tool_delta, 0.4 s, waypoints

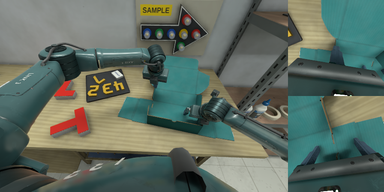R 264 490 340, 13 87 48, 96 0 -27, 110. L 61 411 480, 8 94 32, 96 1 -28, 0. Base. Head 15 46. Camera 508, 0 72 70, 100 0 0

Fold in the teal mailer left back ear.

R498501507499499500451 L468500502500497500500 B499500500 E499500
